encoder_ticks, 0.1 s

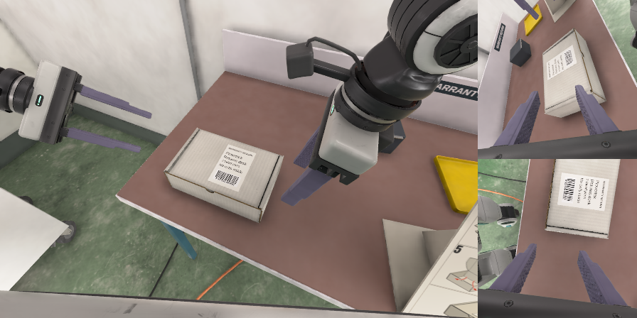R joints 100 42 -84 128 100 -84 18, 342 -85 179, 7 20 -98, 94 -35 0, 70. L joints 76 78 -81 102 141 -62 -120, 438 220 179, 10 -84 -54, -76 28 -59, 60. Torso joints 383. Head 3 53. Camera 144 4 494, 60 3 -80, 5 -100 0
3181,2524,1092,3508,3182,1096,2253,70,2909,2938,1129,3214,3655,1346,686,60,383,2081,2654

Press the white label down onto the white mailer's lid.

done
